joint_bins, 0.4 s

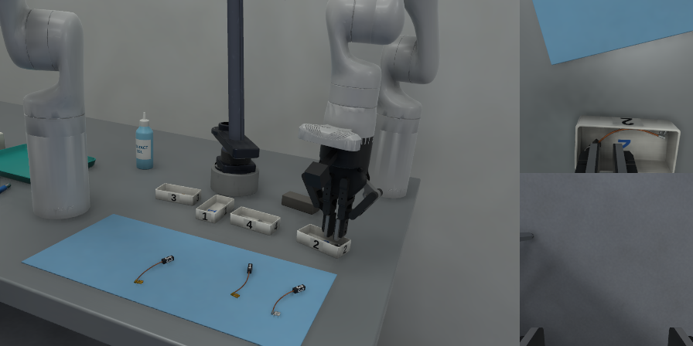R joints -11 30 30 86 -15 68 -137, 486 -569 221, 0 0 -100, 0 -100 0, 85. L joints 54 31 9 128 -13 22 21, 287 85 47, 0 -1 -100, -81 -58 0, 10. Camera 867 -252 344, -89 32 -32, 31 95 7

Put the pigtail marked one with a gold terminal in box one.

128 128 128 128 128 128 128 255 158 113 151 119 116 140 97 60
